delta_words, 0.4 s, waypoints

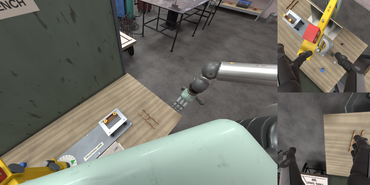R 313 620 356, 3 99 17, -70 14 -70, 126, tips 0 -86 138, 23 85 140, 0 85 140, -23 84 140. L -567 413 -81, 47 88 0, -15 8 -98, 63, tips 0 41 145, 23 -101 130, 0 -40 147, -23 -102 129. Base. Camera 836, 0 83 56, 100 0 0

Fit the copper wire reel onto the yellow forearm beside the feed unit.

R left 1t500500500i500500500m500500500r500501500 L left 47 down 96 near 28 tipnear 4 ccw 29 tipleft 1 open 1t500501500i500500500m500500500r500500500 B500500500
